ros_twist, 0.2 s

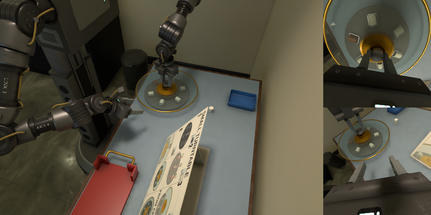R 359 -144 909, 39 70 -60, 88 -48 0, 68. L 403 93 864, 0 0 -100, 96 -28 0, 35. Base. Camera 756 -706 1665, -29 59 -75, 91 41 -3

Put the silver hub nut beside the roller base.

right_twist: {linear: {x: 0.000, y: 0.000, z: 0.000}, angular: {x: 0.00, y: 0.00, z: 0.00}}
right_gripper: {position: 0.068}
left_twist: {linear: {x: -0.001, y: 0.000, z: 0.009}, angular: {x: 0.00, y: 0.00, z: 1.42}}
left_gripper: {position: 0.023}
cmd_vel: {linear: {x: 0.000, y: 0.000}, angular: {z: 0.00}}
